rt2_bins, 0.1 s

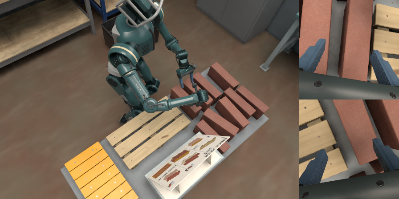R 505 -170 207, -23 30 -93, 64 77 9, 78. L 436 -40 202, 43 -38 -82, -56 -82 9, 78. Base. Camera 490 -1002 1536, -16 48 -86, 93 37 4

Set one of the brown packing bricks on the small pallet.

0 134 131 119 119 124 137 74 117 122 121 136 133 132 74 128 128 128
